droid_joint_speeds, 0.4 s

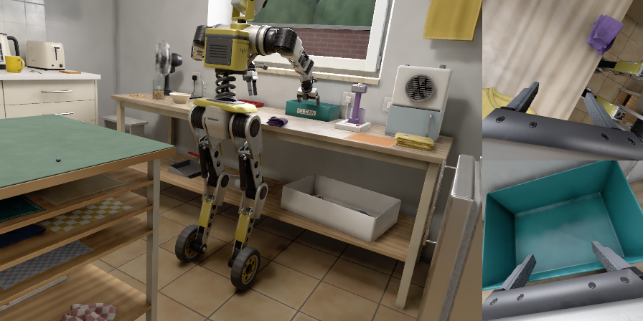R joints 71 -1 -77 22 52 -46 32, 716 -100 859, 58 0 -82, 1 -100 0, 109. L joints 70 46 -81 119 79 -79 -2, 366 104 921, 0 -24 -97, -96 -26 6, 88. Torso joints 439. Base. Camera -1410 -961 1121, 82 51 -28, 55 -83 8

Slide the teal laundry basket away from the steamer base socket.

[-0.04, 0.18, -0.04, 0.38, -0.08, -0.14, 0.21, 0.01, 0.00, 0.00, 0.00, 0.00, 0.00, 0.00, 0.00, 0.20, 0.000, 0.000, 0.000, 0.000]
